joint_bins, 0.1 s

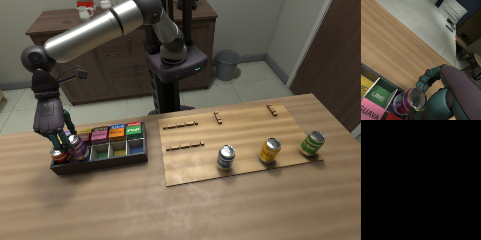R joints 43 49 -44 61 68 66 -73, 417 -549 144, 0 0 -100, 94 -33 0, 44, tips 17 16 125, 24 75 126, 7 75 125, -10 43 56, -22 41 51. Torso joints 560. Base. Camera 905 -419 623, -59 31 -74, 49 87 -3

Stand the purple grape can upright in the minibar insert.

128 130 130 131 130 125 124 76 128 128 128 128 128 128 128 128 128 128 128 128 128 128 128 128 128 128 128
